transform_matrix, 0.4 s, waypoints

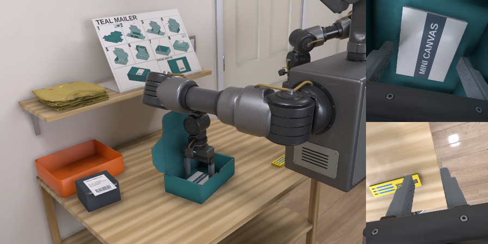R 481 -358 176, 9 0 -100, 0 -100 0, 38. L 525 134 32, 0 0 -100, 97 25 0, 91. Camera -368 898 714, 73 -57 -37, -63 -77 -6
right matrix: 0.996 0.004 0.086 0.481 0.004 -1.000 0.003 -0.358 0.086 -0.003 -0.996 0.176; gripper: 0.038
left matrix: -0.252 0.968 -0.003 0.525 0.968 0.252 -0.003 0.134 -0.002 -0.003 -1.000 0.032; gripper: 0.091

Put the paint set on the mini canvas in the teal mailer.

right matrix: 0.996 0.005 0.087 0.480 0.004 -1.000 0.003 -0.358 0.087 -0.003 -0.996 0.176
left matrix: -0.253 0.968 -0.004 0.517 0.968 0.253 -0.003 0.133 -0.001 -0.005 -1.000 0.121
